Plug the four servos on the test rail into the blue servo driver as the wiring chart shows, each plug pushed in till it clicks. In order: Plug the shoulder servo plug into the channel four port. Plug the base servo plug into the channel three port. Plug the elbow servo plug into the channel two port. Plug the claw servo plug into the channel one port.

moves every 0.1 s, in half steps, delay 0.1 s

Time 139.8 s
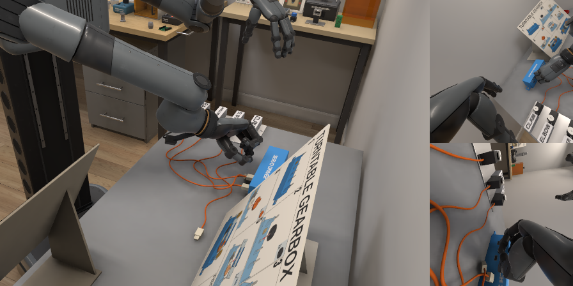C533 R531629438562569462563486577000t517537608i525555609m506544574r487540566e418547413 L539579496501600500429500570096t517513622i529394623m506393625r482393621e494587580

R479488495511534503500t501495499e471526475
R485496492513536502500e479528484
R489498491513536502500
R488500490513536502500
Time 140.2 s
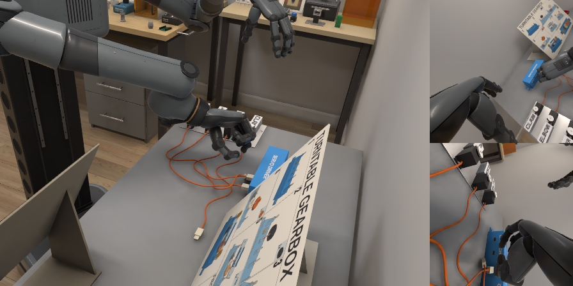C533 R527627437551574455579482559004t517532607i525561609m506544574r487540566e413553410 L539579496501600500429500570096t517513622i529394623m506393625r482393621e494587580

R488498490513536502500
R486500491513536502500
R489498491513536502500
R489498491511536503500
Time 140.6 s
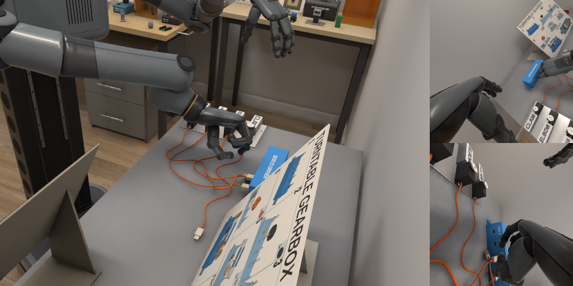C533 R523627434535580451593478530004t518532607i525561609m506544574r487540566e412558410 L539579496501600500429500570096t517513622i529394623m506393625r482393621e494587580

R488500490511536503500
R488500490513536502500
R489498488513536499500
R491500487514534498500
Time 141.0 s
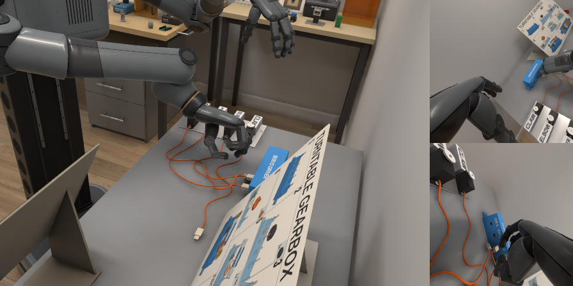C533 R521627432522584451597478505004t518532607i525561609m506544574r487540566e414560411 L539579496501600500429500570096t517513622i529394623m506393625r482393621e494587580

R493502490516532493500e511500509
R496504490516532488500e514484509
R499504490516530485500e512478507
R500504489515526481500e511478506
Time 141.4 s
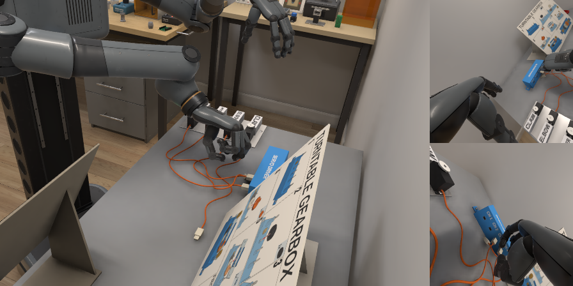C533 R519628430516589457594473478004t518532607i525561609m506544574r487540567e416558413 L539579496501600500429500570096t517513622i529394623m506393625r482393621e494587580

R503506489516524476500e512478507
R505504490518524475500e517480512
R506506492516524476500e514484512
R504508493515524475500e518484516
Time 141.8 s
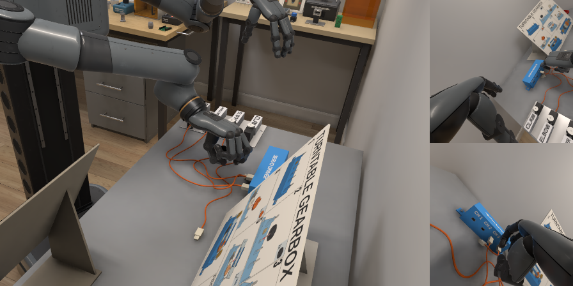C533 R520629428524590465582461457004t518532607i525561609m506544574r487540566e419554415 L539579496501600500429500570096t517513622i529394623m506393625r482393621e494587580

R503506492514522476500e516486515
R503504492512518481500e511492512
R503502494509512486500e510492510
R501502499504508493500
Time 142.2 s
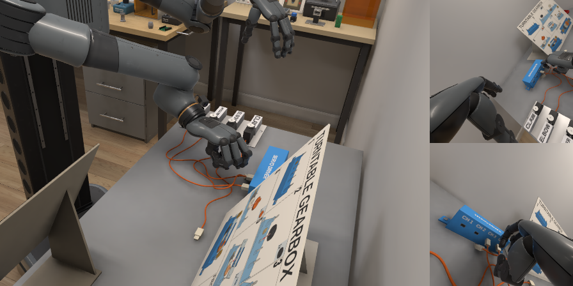C533 R522630426534589469566454441004t518532607i525561609m506544574r487540566e422552418 L539579496501600500429500570096t517513622i529394623m506393625r482393621e494587580

R500502500503504497500e507494507
Re505488506
R500500500
hold
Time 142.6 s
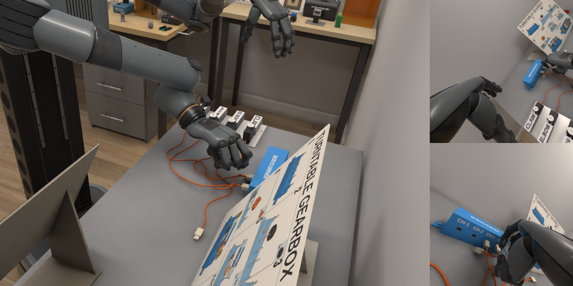C533 R522631426535589470565454439004t518532607i525561609m506544574r487540566e423551419 L539579496501600500429500570096t517513622i529394623m506393625r482393621e494587580

hold
hold
hold
R501502499
R503506497e507496507
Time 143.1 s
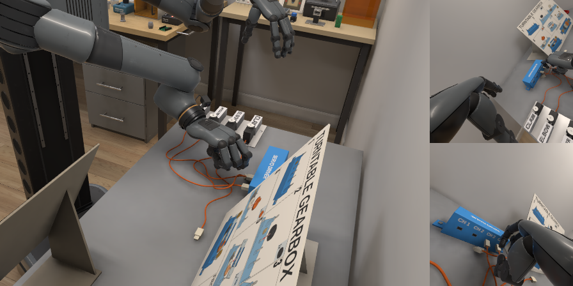C533 R522631426535589470565454439004t518532607i525561609m506544574r487540566e423551419 L539579496501600500429500570096t517513622i529394623m506393625r482393621e494587580

R503508497501502499500e508490509
R503508497e508492509
R503508497500500500500e508496512
R504508496e508496512 Le497496503
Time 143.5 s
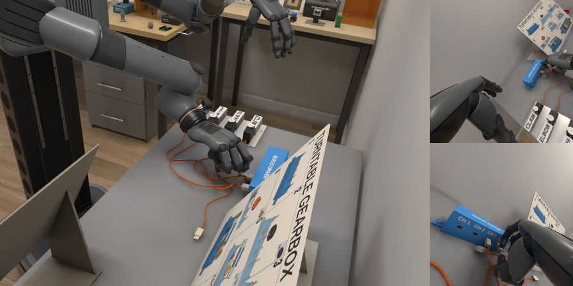C533 R523633425535589470564454439004t518532607i525561609m506544574r487540567e425550421 L539579497501600500429500570096t517513622i529394623m506393625r482393621e494587580

R503508494e509494513
R503512497e508498512 Le501504499
R504506496e507496510
R503510497e504506504 Le503504497
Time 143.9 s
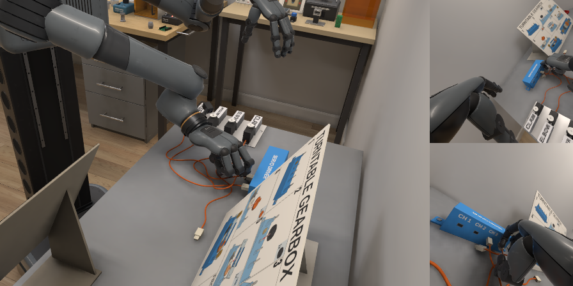C533 R524635424535589470564454439004t518532607i525561609m506544574r487540566e426549424 L539579496501600500429500570096t517513622i529394623m506393625r482393621e494587580

R504506496
R503510497
R503504497
hold
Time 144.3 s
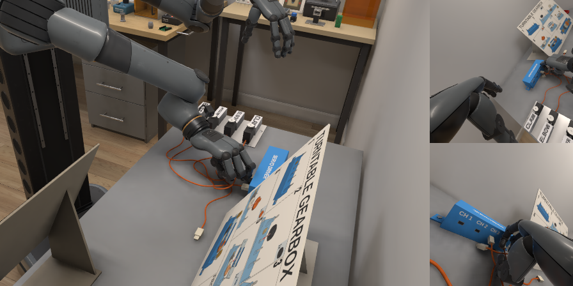C533 R524637424535589470564454439004t518532607i525561609m506544574r487540567e427550424 L539579496501600500429500570096t517513622i529394623m506393625r482393621e494587580

hold
R500502497
R501506499
R501506499
hold
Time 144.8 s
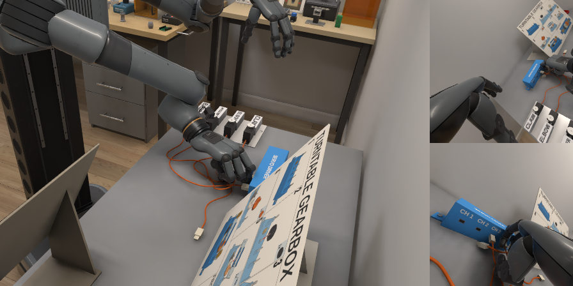C533 R524638423535589470564454439004t518532607i525561609m506544574r487540567e427551425 L539579496501600500429500570096t517513622i529394623m506393625r482393621e494587580

hold
hold
Rt500503501i500497500
Rt500506501i500495500
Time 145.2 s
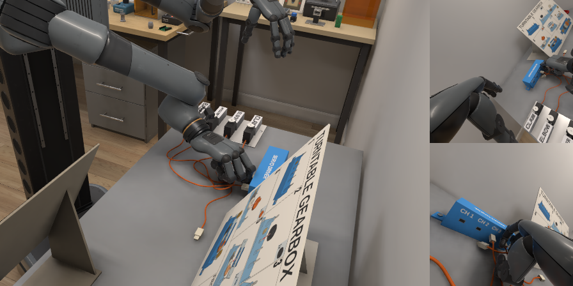C533 R524638423535589470564454439002t518533608i525560609m506544574r487540567e427551425 L539579496501600500429500570096t517513622i529394623m506393625r482393621e494587580

Rt500505500i500495500
Rt500504500i500495500
Rt500503500i500495500
Rt500503500i500495500
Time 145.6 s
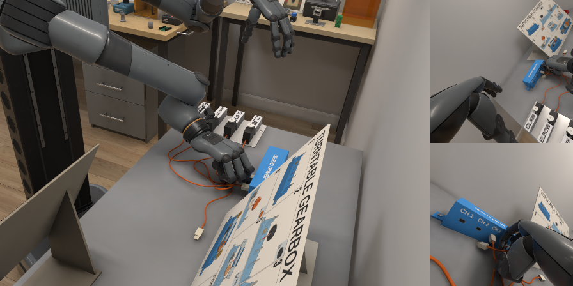C533 R524638423535589470564454439000t518538608i525554609m506544574r487540566e427551424 L539579496501600500429500570096t517513622i529394623m506393625r482393621e494587580

Rt500504500i500494499
Rt500505499i500494498
Rt500503499
Rt500504497i500496497
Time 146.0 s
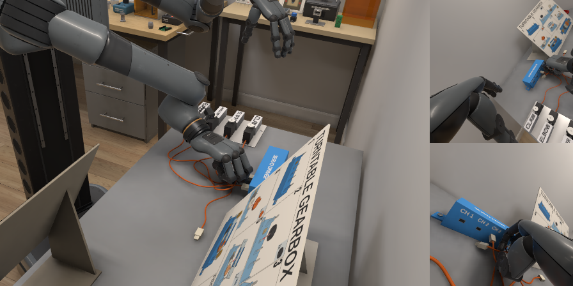C533 R524638423535589470564454439000t518539609i524551610m506544574r487540566e427551424 L539579496501600500429500570096t517513622i529394623m506393625r482393621e494587580

Rt501507496i500493496m500500497r500500497
Rt501509495i499491494
Rm500500497r500500497
Rm500500497r500500497
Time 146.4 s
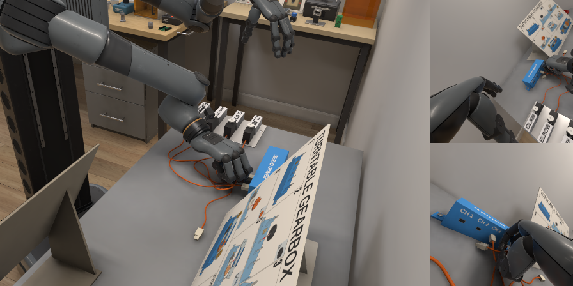C533 R524638423535589470564454439000t517540607i524549608m506544571r487540564e427551424 L539579496501600500429500570096t517513622i529394623m506393625r482393621e494587580

Rm500500497r500500497
Rm500500497r500500497
Rm500500497r500500497
Rm500500497
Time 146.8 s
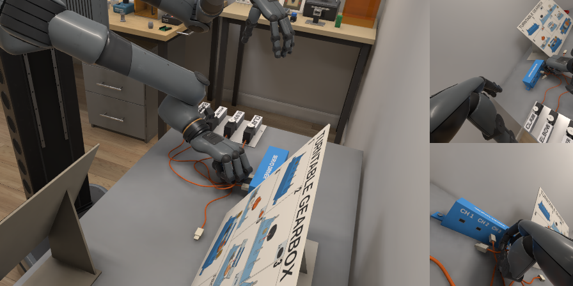C533 R524638423535589470564454439000t517541607i524549608m506544568r487540560e427551424 L539579496501600500429500570096t517513622i529394623m506393625r482393621e494587580

Rm500500497r500501498
Rm500500497
R496496501500502500500m500501498r500501499
R489488505501506501500r500501499
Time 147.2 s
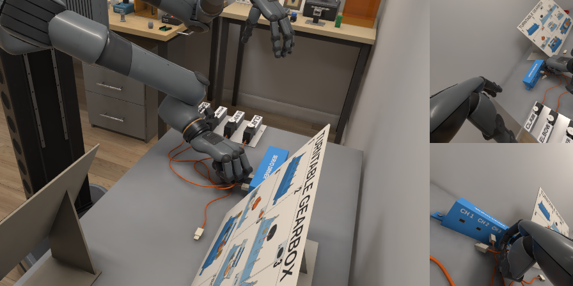C533 R524638424535589470564454438000t517541607i524549608m506544564r487541558e427551424 L539579496501600500429500570096t517513622i529394623m506393625r482393621e494587580

R483484511504510504500r500501499
R482488516508518509500r500501499
R487496521511524512500
R488502522512526513500
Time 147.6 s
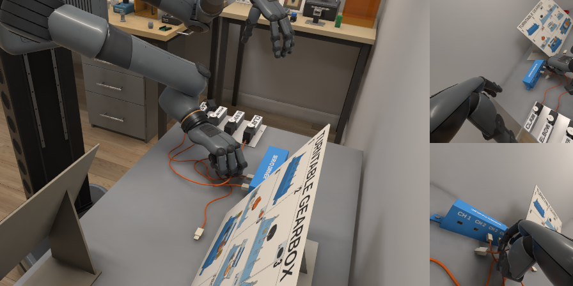C533 R520635427527592471558461429000t517541607i524549608m506545564r486543557e428550425 L539579496501600500429500570096t517513622i529394623m506393625r482393621e494587580

R486504524512528516500
R486504526512530516500
R488504525512530513500
R488506525512528513500
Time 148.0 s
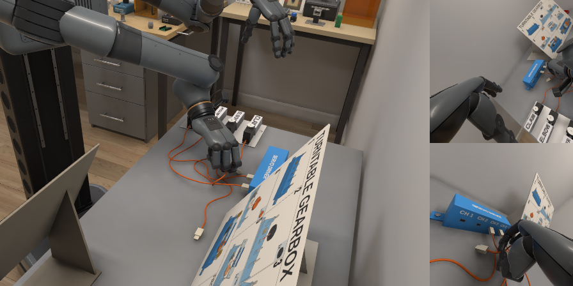C533 R517636432510597476544474414000t517541607i524549608m506545564r486543556e431553431 L539579496501600500429500570096t517513622i529394623m506393625r482393621e494587580

R489510521511524512500
R492516515508518509500
R494518511505512506500
R496516507504508504500
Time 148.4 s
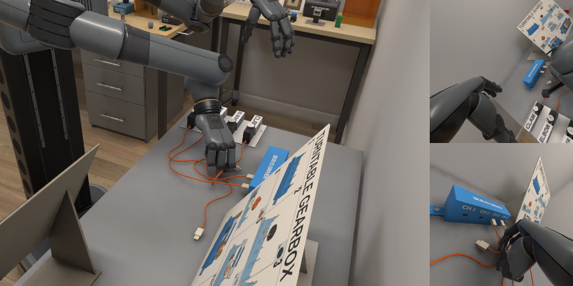C533 R515640437500598482532483407000t517541607i524549608m506545564r486543556e433557436 L539579496501600500429500570096t517513622i529394623m506393625r482393621e494587580

R497512503
R499506501
hold
hold
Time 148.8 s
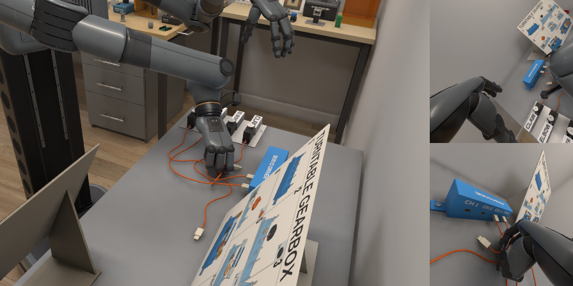C533 R514641437499598482531484406000t517541607i524549608m506545564r486543556e433558437 L539579496501600500429500570096t517513622i529394623m506393625r482393621e494587580

hold
hold
R503496497501510501500e501514510
R507494493503520503500
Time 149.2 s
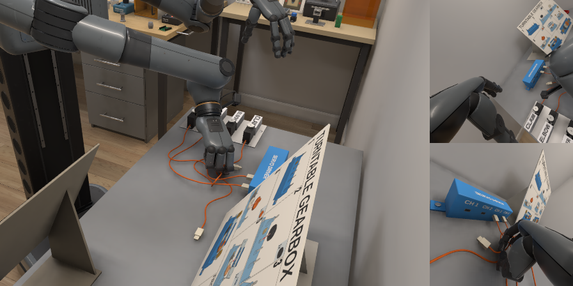C533 R515640436497599483526485405000t517541607i524549608m506545564r486543556e433559438 L539579496501600500429500570096t517513622i529394623m506393625r482393621e494587580

R507500493506524503500e506526533
R507504496504522502500e506526536
R502506496501514501500e505516526
hold
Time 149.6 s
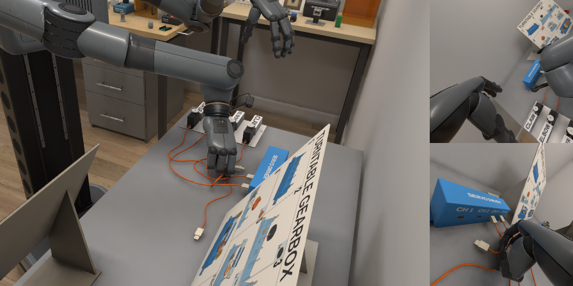C533 R516641435494599486514487402000t517541607i524549608m506545564r486543556e434564445 L539579497501600500429500570096t517513622i529394623m506393625r482393621e494587580

R500500500
hold
R500500500
hold
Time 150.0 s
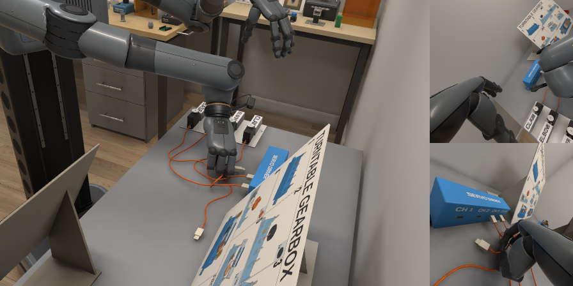C533 R516641435494599486514487402000t517541607i524549608m506545564r486543556e434564445 L539579496501600500429500570096t517513622i529394623m506393625r482393621e495587580

hold
Rt502506497i500496496m500500501r500500501
Rt501498500i500504499m500499505r500499504
Rt500489501i501514501m500499509r500498508
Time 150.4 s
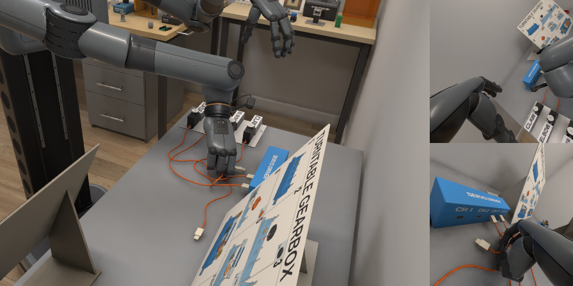C533 R516641435494599486514487402000t517541606i524550608m506544565r487542558e434564445 L539579496501600500429500570096t517513622i529394623m506393625r482393621e495587580

Rt500485503i501516502m500501507r500500507
Rt500486502i501514501m500500506r500499505
Rt501494500i501506500r500499503
Rt501498499i500501500
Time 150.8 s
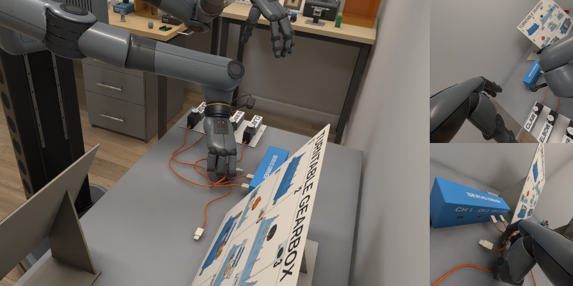C533 R516641435494599486514487402013t517526608i526567609m506544574r487540566e434564445 L539579496501600500429500570096t517513622i529394623m506393625r482393621e495587580

hold
hold
hold
hold
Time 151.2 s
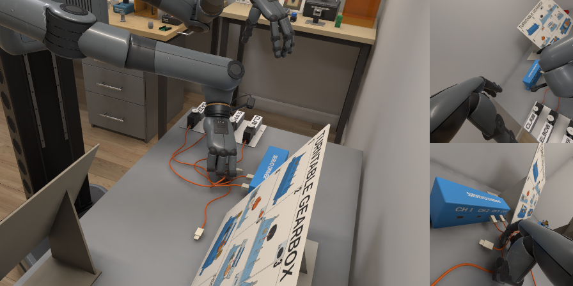C533 R516641435494599486514487402012t517526608i526566609m506544575r487540566e434564445 L539579496501600500429500570096t517513622i529394623m506393625r482393621e495587580

hold
hold
R502494493
R502486487
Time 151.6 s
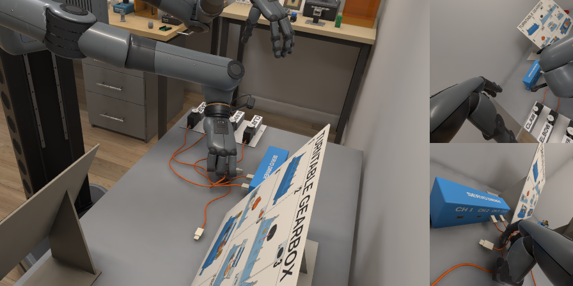C533 R516641435494599486514487402012t518526608i526566609m506544575r487540566e434564445 L539579496501600500429500570096t517513622i529394623m506393625r482393621e494587580

R500474489500498500500
R500464497499494501500
R500462503497488503500
R498470507494482505500
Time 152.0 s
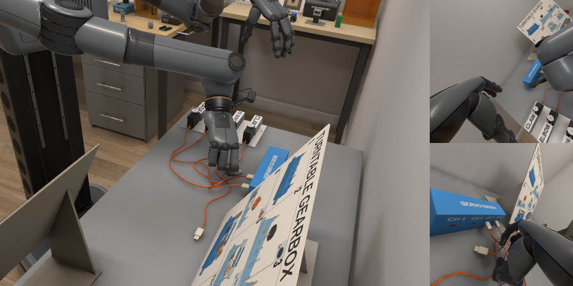C533 R516634434494599485519486403012t518526608i526566609m506544575r487540566e434559440 L539579496501600500429500570096t517513622i529394623m506393625r482393621e494587580

R498478507494480505500
R498486504497484506500
R499492501498492504500
R500494500499496501500
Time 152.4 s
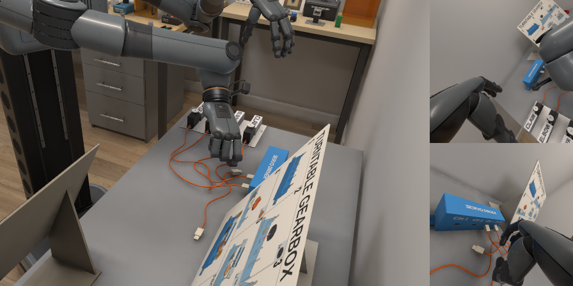C533 R516631435492598481530484406012t518526608i526566609m506544575r487540566e433557437 L539579496501600500429500570096t517513622i529394623m506393625r482393621e494587580

R500496503
R499498501500498500500
hold
R500500500
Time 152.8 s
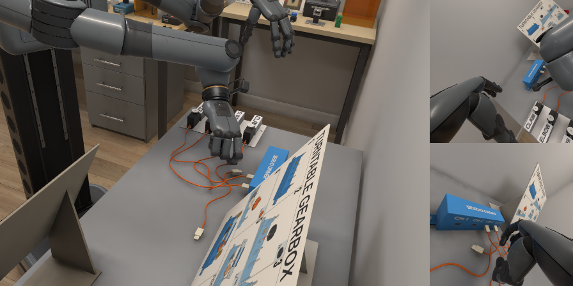C533 R516630435492598480532484407012t518526608i526566609m506544575r487540566e433556437 L539579496501600500429500570096t517513622i529394623m506393625r482393621e494587580

hold
hold
R500498500499496501500
R501498501497490503500
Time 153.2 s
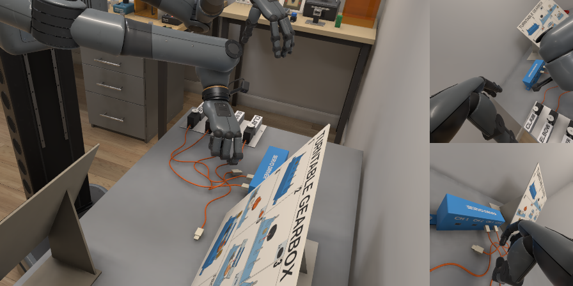C533 R516630435492598480534484407012t518526608i526566609m506544575r487540566e433556437 L539579496501600500429500570096t517513622i529394623m506393625r482393621e495587580

R504498502494480505500
R506500503493474507500
R506498503491470508500
R504498504491466508500
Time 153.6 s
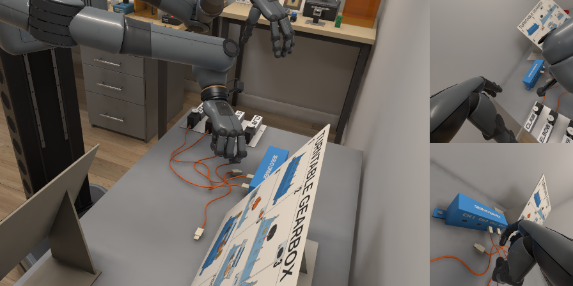C533 R517630435491596473550481416012t518526608i526566609m506544575r487540566e432554435 L539579496501600500429500570096t517513622i529394623m506393625r482393621e494587580

R504498504493466510500
R504498504491466511500
R505498506490464510500e492496483
R505498506491464508500e491492481
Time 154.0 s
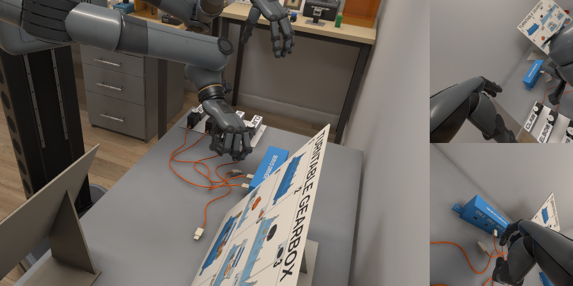C533 R518629436492593465572481433012t518526608i526566609m506544575r487540566e431552431 L539579496501600500429500570096t517513622i529394623m506393625r482393621e495587580

R504500504493466510500e491492481
R506498503490466510500
R504498504490466510500
R506496503491466508500
